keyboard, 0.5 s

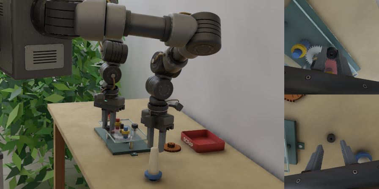R 73 562 1406, 0 100 0, 69 0 -72, 40. L -100 564 1593, 0 100 0, -85 0 52, 22. Base. Camera 627, 1 26 97, 100 -5 0

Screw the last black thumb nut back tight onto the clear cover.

R> f41 w1 L> z18
